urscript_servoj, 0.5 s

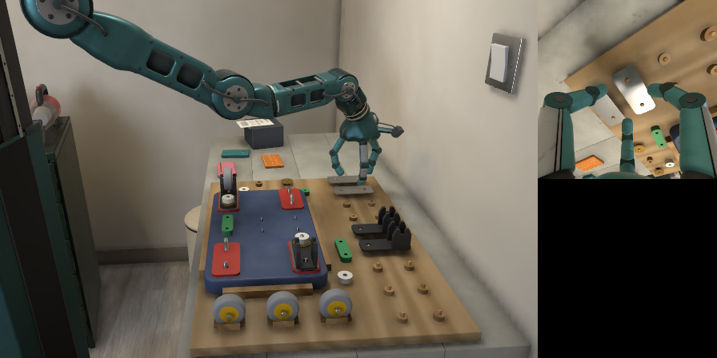R joints -28 52 44 8 -57 168, 623 307 871, 0 0 -100, -78 -62 0, 66, tips 0 -41 152, 36 21 152, -36 21 152. Torso joints 658. Base. Camera 497 -789 1323, -8 91 -40, 100 8 -1
servoj([-0.4948, 0.9048, 0.7720, 0.1332, -0.9896, 2.9350])
rq_move(141)
set_thumb([0.000, -0.041, 0.152])
set_index([0.036, 0.021, 0.152])
set_middle([-0.036, 0.021, 0.152])
set_torso([0.658])
set_base([0.000, 0.000, 0.0000])

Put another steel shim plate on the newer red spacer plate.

servoj([-0.4965, 0.9048, 0.7238, 0.1365, -0.9419, 2.9291])
rq_move(175)
set_thumb([0.000, -0.036, 0.151])
set_index([0.028, 0.016, 0.151])
set_middle([-0.028, 0.016, 0.151])
set_base([0.000, 0.000, -0.0001])
